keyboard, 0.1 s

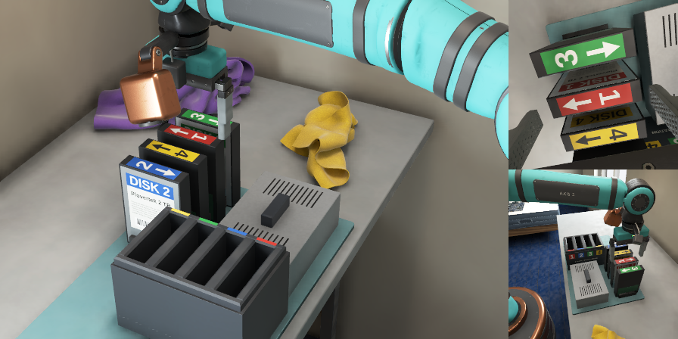R -96 658 1064, 0 100 0, 89 0 -46, 110. Camera 839, 0 58 82, 100 0 0

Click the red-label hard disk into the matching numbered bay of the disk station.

> f10
